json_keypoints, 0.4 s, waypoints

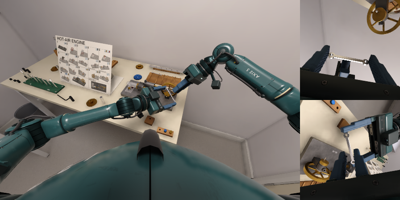R 467 -119 200, -11 66 -74, -48 62 62, 17. L 461 -84 165, 48 -84 -25, 87 43 26, 83. Base. Head 0 50. Camera 106 0 561, 64 0 -77, 0 -100 0
{"right": {"points": [479.7, -198.8, 289.0, 475.5, -131.0, 188.4, 457.6, -108.0, 211.5]}, "left": {"points": [403.1, 16.6, 194.8, 506.2, -62.1, 178.3, 416.4, -106.1, 151.9]}, "base": [0.0, 0.0, 0.000], "head": [0.001, 0.874]}

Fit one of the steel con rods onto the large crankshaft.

{"right": {"points": [483.1, -262.9, 334.8, 478.4, -195.2, 234.1, 460.4, -172.2, 257.3]}, "left": {"points": [431.5, -0.6, 238.2, 531.8, -70.3, 197.4, 450.8, -115.4, 183.1]}, "base": [0.3, -0.2, 0.000], "head": [0.014, 0.868]}
